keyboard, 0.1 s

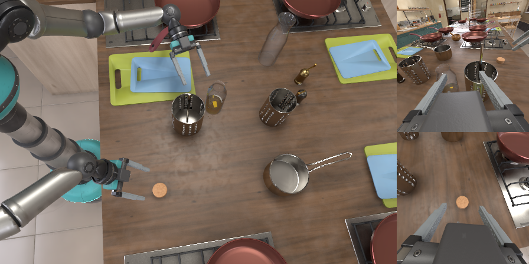R -114 886 153, 58 81 -5, -10 1 -100, 80. L 50 828 515, 40 37 -84, -90 1 -43, 80. Camera 1014, 7 93 35, 100 -7 0

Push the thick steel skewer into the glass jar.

R> a2 r6 w1 L> a9 r9 s10 k1 e2 l1
